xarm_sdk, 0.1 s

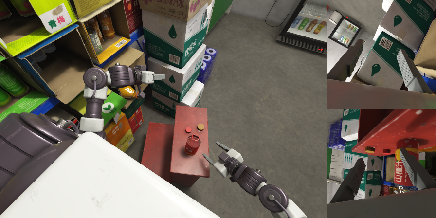R 461 -13 562, 43 67 -61, -90 34 -26, 75. L 563 364 764, 80 -12 -58, -7 95 -30, 73. Camera 114 39 1298, 48 30 -83, 53 -85 0
right.set_servo_cartesian([460.9, -13.4, 562.2, -157.1, 48.7, -93.1])
right.set_gripper_position(613)
left.set_servo_cartesian([563.4, 363.5, 763.7, -152.9, 49.2, -154.6])
left.set_gripper_position(596)

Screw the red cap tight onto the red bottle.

right.set_servo_cartesian([422.7, -12.3, 568.1, -164.0, 53.5, -105.0])
right.set_gripper_position(658)
left.set_servo_cartesian([561.3, 324.9, 745.8, -154.4, 41.3, -162.7])
